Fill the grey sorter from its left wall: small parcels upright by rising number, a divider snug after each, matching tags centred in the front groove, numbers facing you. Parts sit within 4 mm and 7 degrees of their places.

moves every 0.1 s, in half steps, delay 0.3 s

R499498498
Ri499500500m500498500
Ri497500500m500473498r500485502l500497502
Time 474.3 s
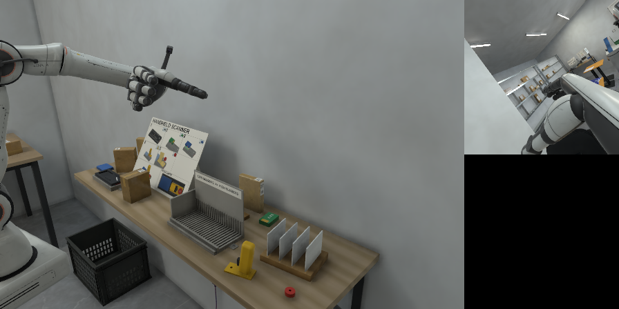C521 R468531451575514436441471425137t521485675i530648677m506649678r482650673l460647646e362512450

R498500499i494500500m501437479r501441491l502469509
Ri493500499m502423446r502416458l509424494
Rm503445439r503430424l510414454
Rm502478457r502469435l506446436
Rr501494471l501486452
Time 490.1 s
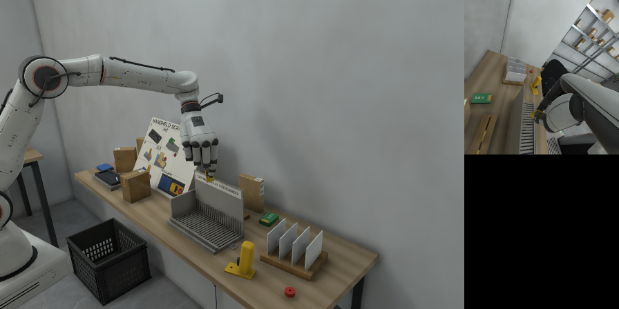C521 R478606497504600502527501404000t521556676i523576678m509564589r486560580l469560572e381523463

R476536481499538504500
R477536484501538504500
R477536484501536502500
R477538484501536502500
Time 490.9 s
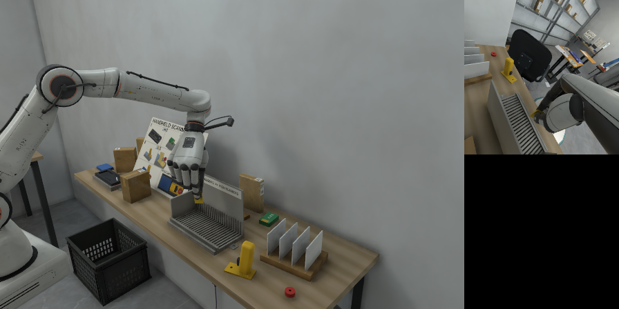C521 R469623490503600501471502404000t521556676i523576678m509564589r486560580l469560572e390530465

R481538487501536502500
R482536489501536502500
R483534487501538502500
R484530490502534501500
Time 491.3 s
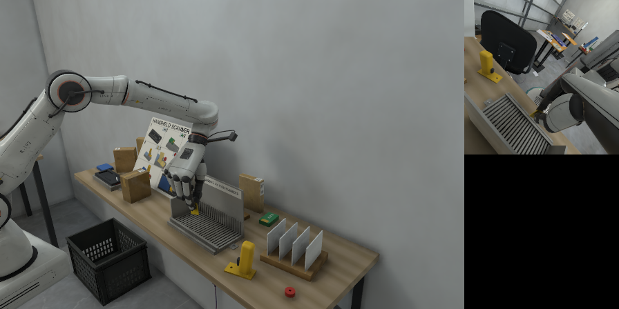C521 R466630488502600501448502415000t521556676i523576678m509564589r486560580l469560572e394532465

R486528490502528501500
R489522493502518501500
R493514494502512501500
R495504497
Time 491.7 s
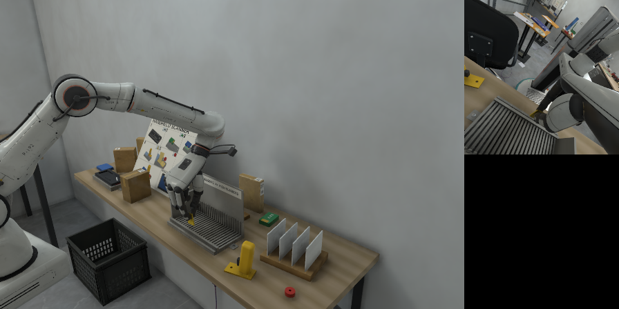C521 R462639485502600501425502433000t521556676i523576678m509564589r486560580l469560572e398536464

R497500497
hold
hold
hold
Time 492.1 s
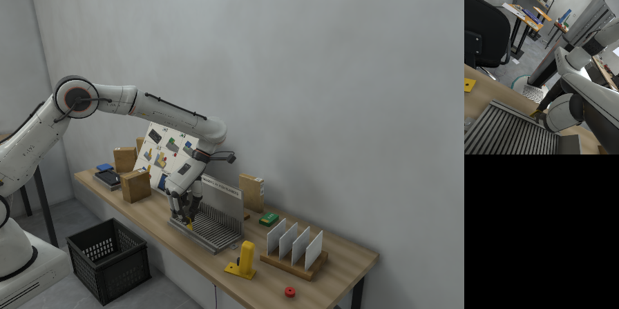C521 R461641485502600501422502438000t521556676i523576678m509564589r486560580l469560572e399536463

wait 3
R498500499499500502500
R498502499499500504500
R501506498499500504500
R501508498499500504500
R500506500499500504500
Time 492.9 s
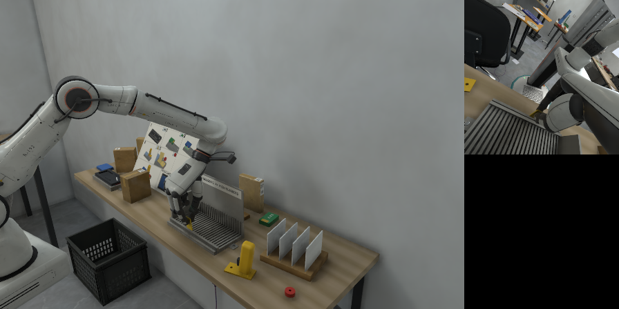C521 R461641485500600501422501437000t521556676i523576678m509564589r486560580l469560572e399536463

R498506499
R499508498
R498508499
R501506502500500500500
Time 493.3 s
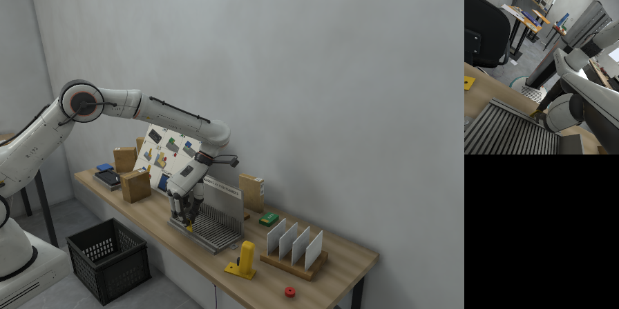C521 R461643485497600500422498437000t521556676i523576678m509564589r486560580l469560572e402539464

R503504503
R502506501
R500508500
R498508499
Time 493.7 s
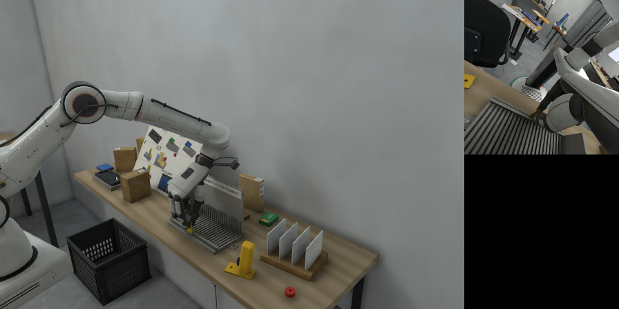C521 R462645485497600500422498438000t521556676i523576678m509564589r486560580l469560572e402540464

R498508499
R498508499
R498508499
R498504499
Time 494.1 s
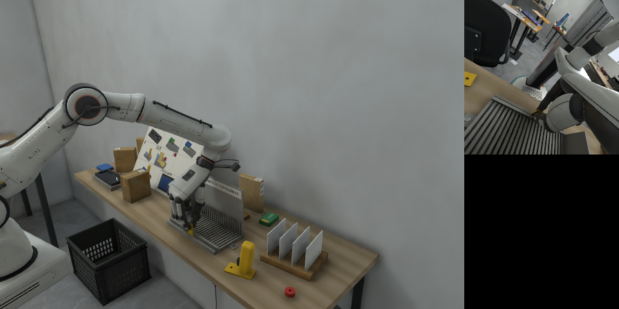C521 R462647486497600500422498438000t521556676i523576678m509564589r486560580l469560572e403541465

R498502499
hold
hold
Rt501508498i501492498
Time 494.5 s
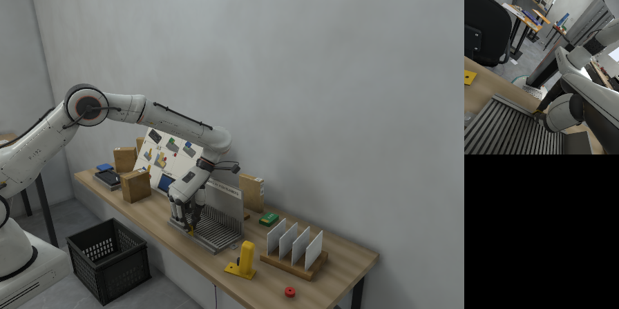C521 R462648486497600500422498438000t521556676i523575678m509564589r486560580l469560572e404542465

R498500499t500502499i500498499
R498498499t500499500i500501500
R498498499t500499500
Rt500498500i500502500
Rt500498500i499502500
Rt500495500i499506500m500500503r500499502l500499502
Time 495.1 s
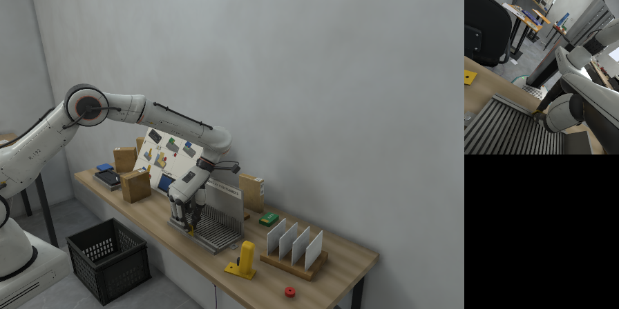C521 R462648486497600500422498437000t521555676i523577678m509564589r486560580l469560572e404542465

Ri499506500m500497506l501498505
Rm500496508r500498508l501496506
Rm500499508r500499506l501498507
R499496498m500501506r500499504
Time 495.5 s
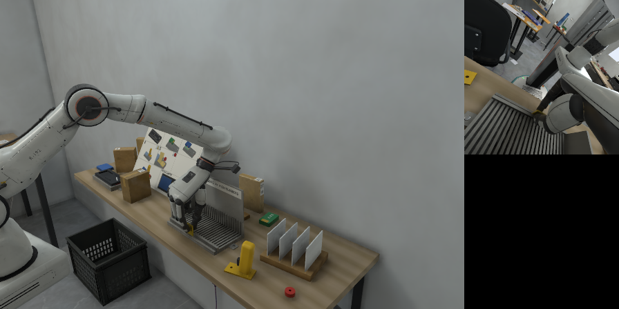C521 R462648486497600500422498437000t521551676i523580678m509564591r486560581l469559573e404542465

R499486498m500501506r500500503l500501504
R498472499m500500503r500500503l500500503
R501466504499492502500m499500503
R504468507498480501500m499500502r500500503
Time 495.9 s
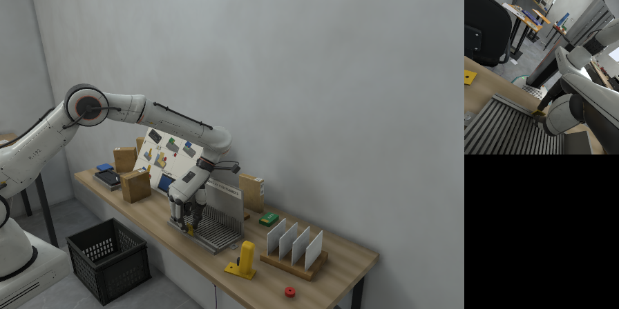C521 R462648486497600500422498437003t521549676i522584678m509562601r486558588l469556581e403541465

R509470513497472503500l501499501
R511468515497466503500m500500501r500499502
R511468515495462503500r500499502
R510468517496462501500
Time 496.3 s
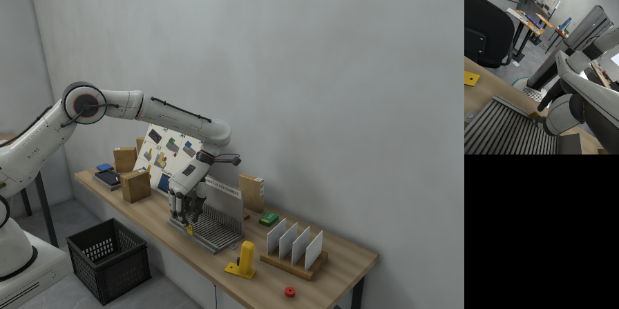C521 R463641487496600500429497430003t521549676i522584678m509562605r486558592l469556584e402540466

R512468518496462501500
R512466516496462501500
R512466516496462501500
R510466517496464501500
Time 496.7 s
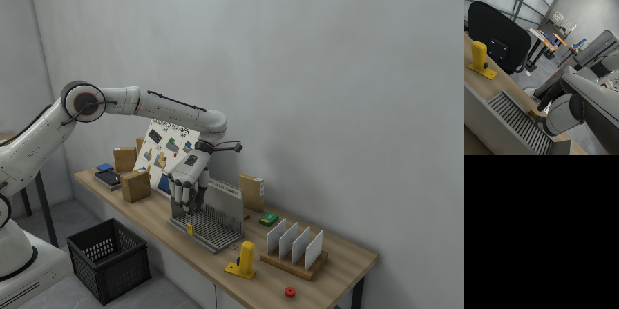C521 R465635490495600497448494415003t521549676i522584678m509562605r486557594l470555584e400540469

R510468517495464503500
R512468516497462503500
R512468516498462501500
R510466517498462501500
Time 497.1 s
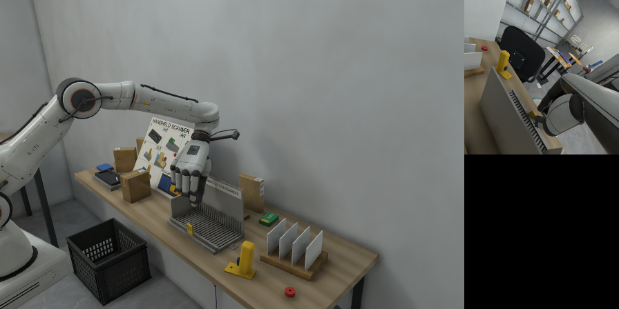C521 R469627494494599492477491403003t521549676i522584678m509562605r486557594l470555584e395538473

R512466518496464501500
R512466516496464501500
R512468516498462501500
R512468516498462501500
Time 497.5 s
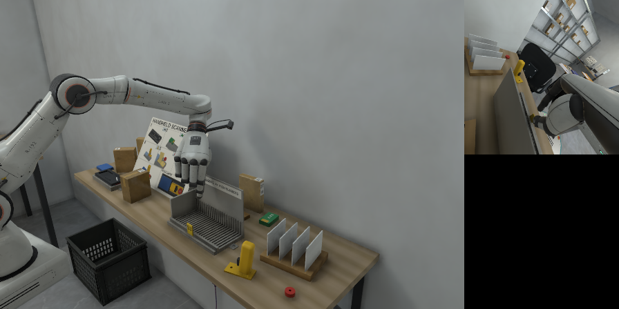C521 R472620498495599488506488401003t521549676i522584678m509562605r486557594l470555584e391535473

R512468518498464499500
R513470520498462499500
R515474521498462501500
R517476521498462501500
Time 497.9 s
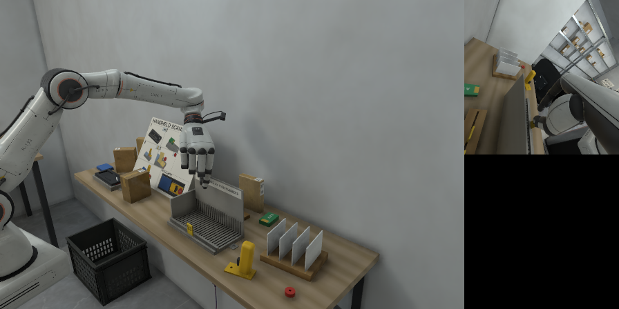C521 R475613501497599484534486407003t521549676i522584678m509562605r486557594l470555584e386531472

R519482523498464501500
R520486526498464501500
R520494526498462501500
R520502526500462500500
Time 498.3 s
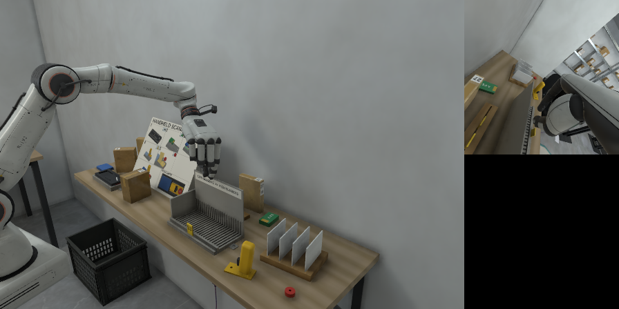C521 R479608506500598481559485421003t521549676i522584678m509562605r486557594l470555584e382528471

R521510524500462500500
R519514522499462502500
R517520521499462502500
R518524519500462500500
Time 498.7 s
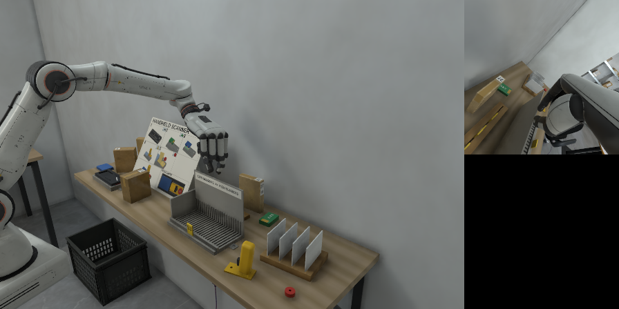C521 R483608511503598479577485438003t521549676i522584678m509562605r486557594l470555584e381526470

R514528518500464500500
R512528516499464502500i500501500
R511530515499462502500
R509530513500462500500
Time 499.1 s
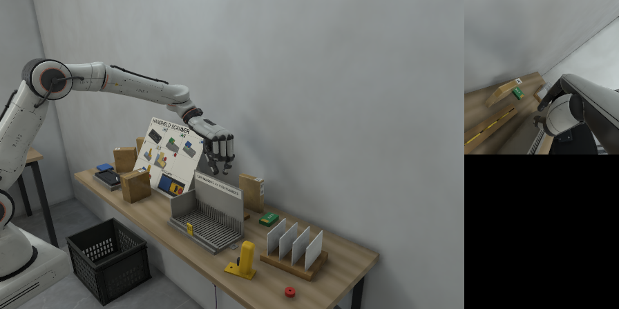C521 R488613517507597478593485466003t521549676i522584678m509562605r486557594l470555584e379525468

R508532510500464500500
R506534508499462502500
R506536508499462502500
R504534507499462502500
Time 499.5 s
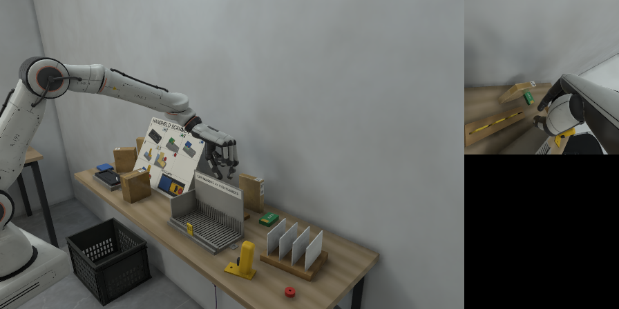C521 R491619521512597478599487494003t521549676i522584678m509562606r486557594l470555584e379523465

R503534505499464502500
R503534503501464502500
R503534503501464504500
R501532502499464504500
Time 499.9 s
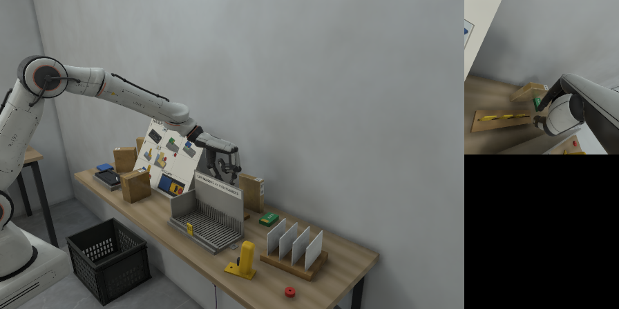C521 R493627523516597479597489523003t521549676i522584678m509562606r486557594l470555584e380523463

R499532502499466502500
R500530500501470502500
R501524498501478502500
R502516499502486501500
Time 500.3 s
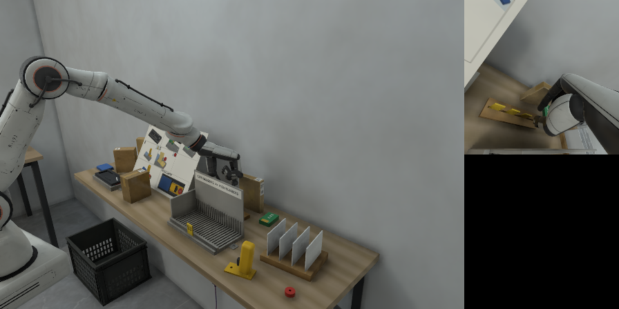C521 R493635525519597482587492549003t521549676i522584678m509562606r486557594l470555584e383523461

R500508500502494501500
hold
hold
hold
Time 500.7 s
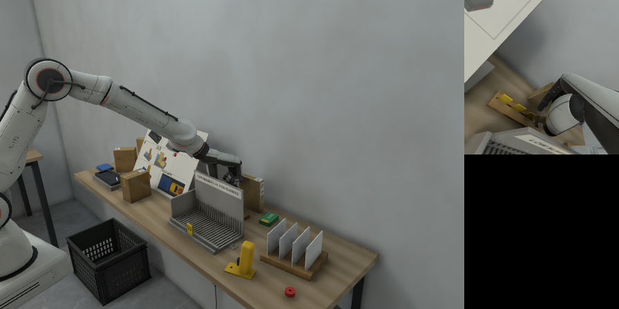C521 R494640525521597484578493562003t521549676i522584678m509562606r486557594l470555584e385524461

hold
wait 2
R501504498
R501514496500498500500
R501524496
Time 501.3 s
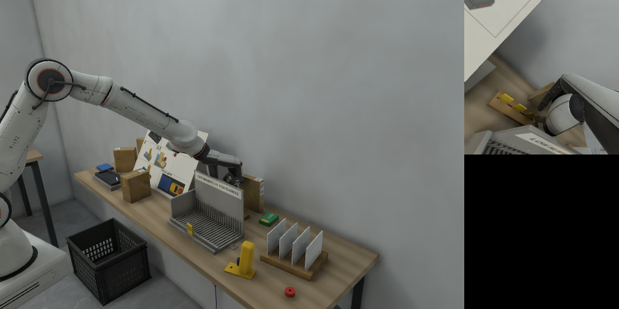C521 R494640525520597485579493561003t521549676i522584678m509562606r486557594l470555584e385524461

R501528498
R501526498
R500518500
R498508499
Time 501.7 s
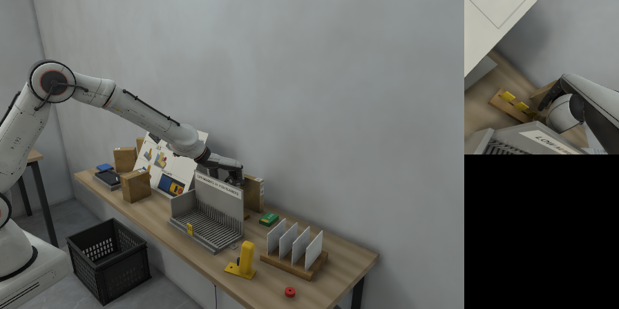C521 R494645525520597485578494562003t521549676i522584678m509562606r486557594l470555584e387526462

hold
hold
Rt500502500i500498500
Rt500504500i500496500
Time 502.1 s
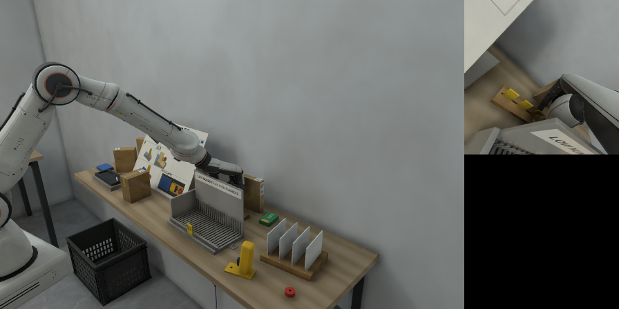C521 R495648525520597485578493562003t521549676i522584678m509562606r486557594l470555584e388527462

Ri500495500
Rt500504500i500495500
Rt500503500i500495500
Rt500503500i501495500
Rt500504500i501495500
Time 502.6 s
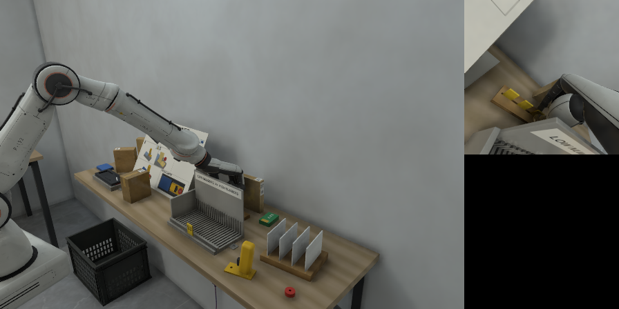C521 R495647525520597485578493562000t521552676i523580678m509562605r486557594l470555584e388527462

Rt500502500i500497499
Rt501506498i501493497m500500497r499501497l500501498
Rt501511496i502488495m500499495r500500496l501501496
Rt501512496r500500496
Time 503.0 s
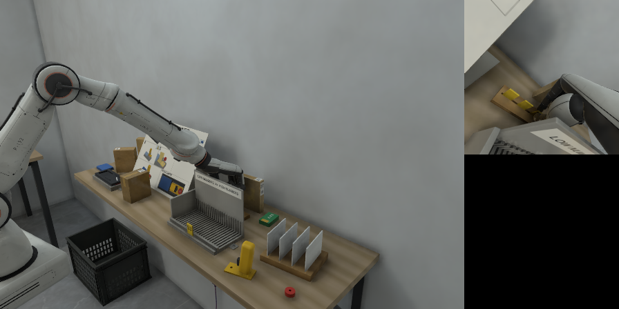C521 R495647525520597485578493562000t521555677i523577679m509562605r486557594l470555584e388527462

Rt501512496i502487496m500500495r500500496l501501496
Rm500500495r500500496l501501497
Rr500500496l501501497
Rm500500496r500501496l500501497
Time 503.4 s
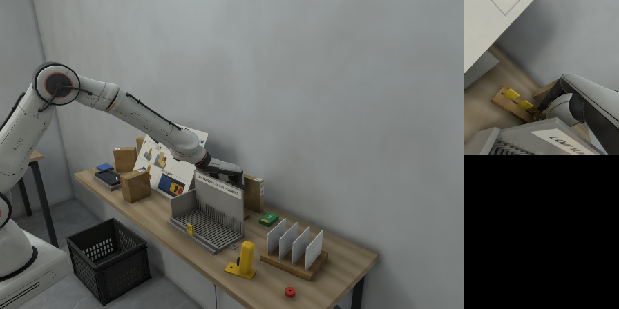C521 R495647525520597485578493562000t521556676i523576678m509561601r486557590l470556581e388527462

R499496498m500500496r500501496l500500497
R499484498m500500496r499501496l500501497
R498472499500502500500m500501496r499501496l500501497
R496464501500512500500
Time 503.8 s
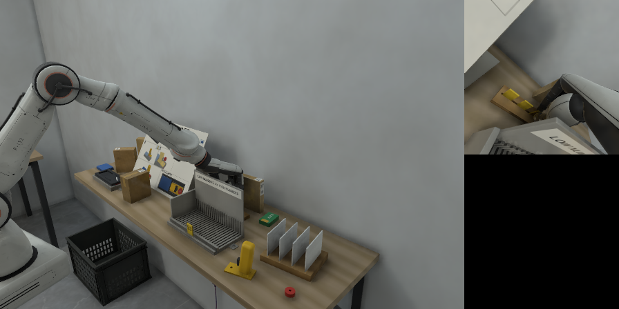C521 R495647525520597485578493562000t521555676i523575678m509561595r486558585l470558576e388527462

R494462500500522500500m500502498r500502498l500501498
R494456500500532500500
R491454502500536500500
R489452501498538499500t502512496m500501499r499502499
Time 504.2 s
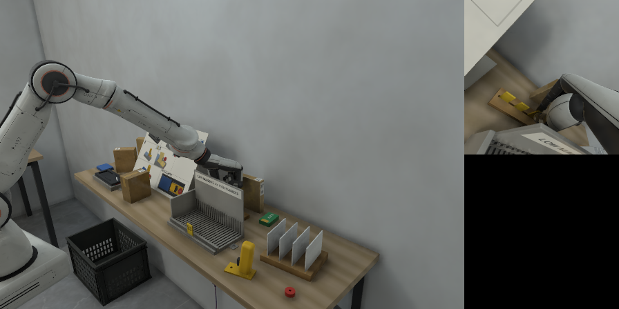C521 R494643525519597484580493559000t521555676i523575678m509562591r486558581l469559573e386526462

R489452501498538501500
R490454499498538501500
R490456499498538501500
R488454499498538501500
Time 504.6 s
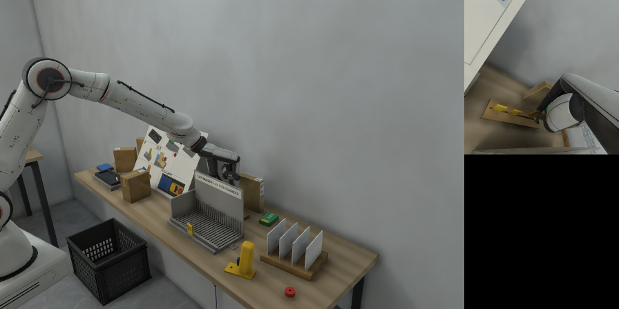C521 R492632525514597480594493533000t521555676i523575678m509564590r486561579l469559572e381524464

R488454497498538501500
R489454495498538501500
R486456496498538501500
R485456494498538501500
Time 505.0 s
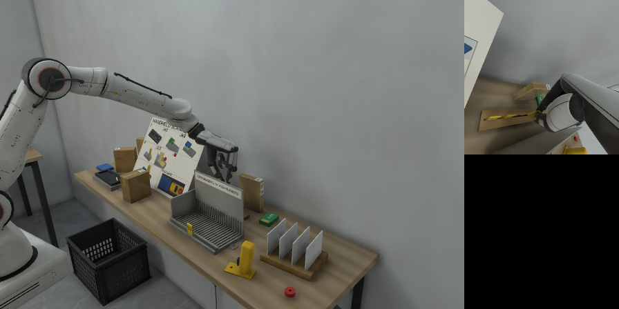C521 R490623524507597477600494506000t521555676i523575678m509565589r485561579l469559572e381525467

R483456494498538501500
R484456492498538501500
R482460491497538503500
R480462489497538503500
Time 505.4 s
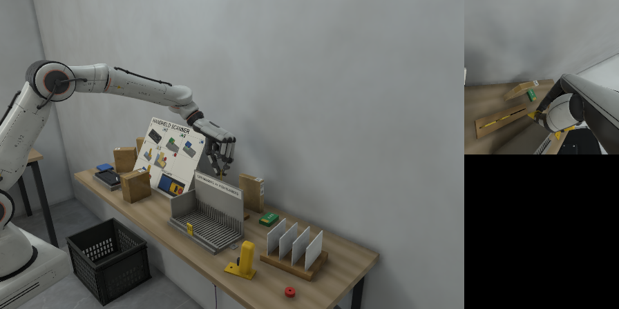C521 R487614524501597477598495481000t521555676i523575678m509565589r485561579l469559572e381527470

R479464486497538503500
R475466483498538501500
R470472482499538502500
R466480481499538504500
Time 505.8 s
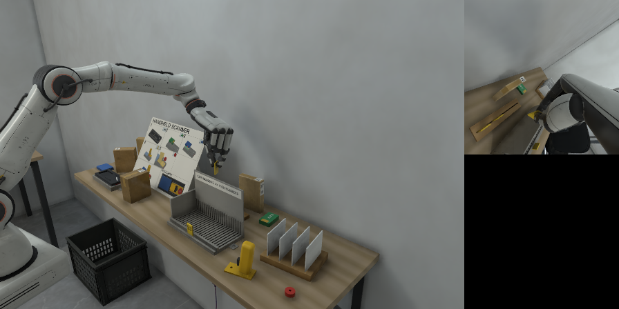C521 R483606522493597477589495454000t521555676i523575678m509565589r485561579l469559572e383530474

R464490478497538503500
R463504476497538503500
R463512476499538504500
R465520474499538504500
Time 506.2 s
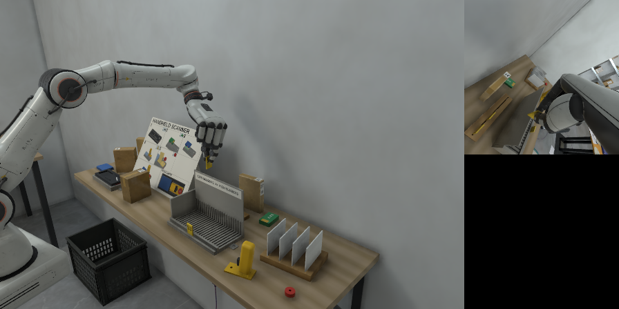C521 R477599518487597481572496431000t521555676i523575678m509565589r485561579l469559572e385533476

R467526477499538504500
R471530478499538504500
R473532478499538504500
R473534478499538502500
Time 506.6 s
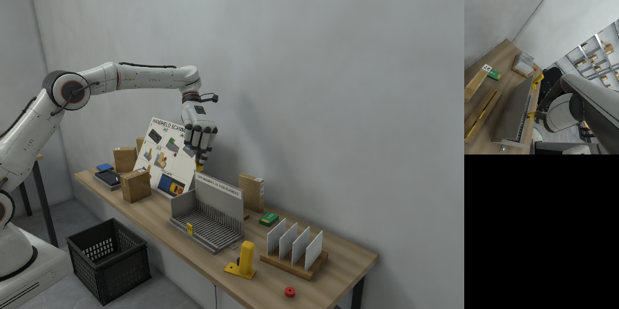C521 R469602513481597487547497412000t521555676i523575678m509565589r485561579l469559572e387534476

R472534480499538502500
R474536481499538502500
R474538481499538502500
R474538483499538502500
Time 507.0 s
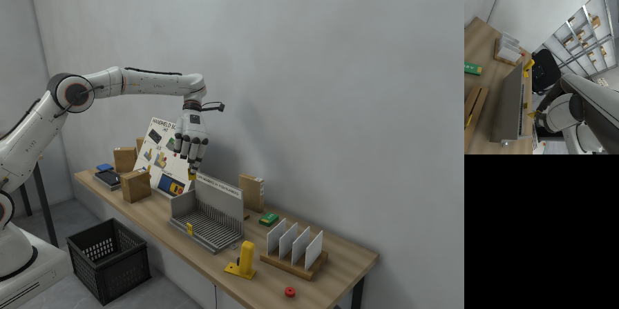C521 R463608510478597492523498403000t521555676i523575678m509565589r485561579l469559572e389536476

R475536483501538502500
R475536483501538502500
R475536483499536502500
R477538486499536502500
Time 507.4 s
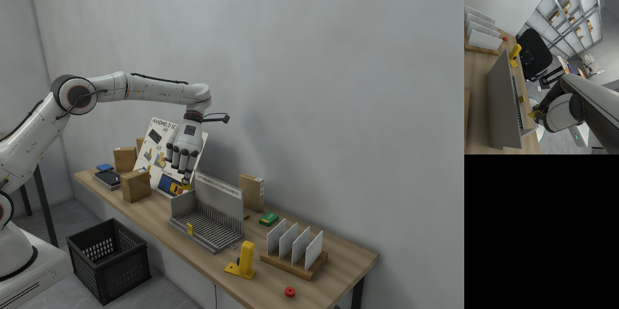C521 R457618507476597500491498400000t521555676i523575678m509565589r485561579l469559572e393537474

R479538486502538501500
R477538486502538501500
R477536486502538501500
R478534488502538501500
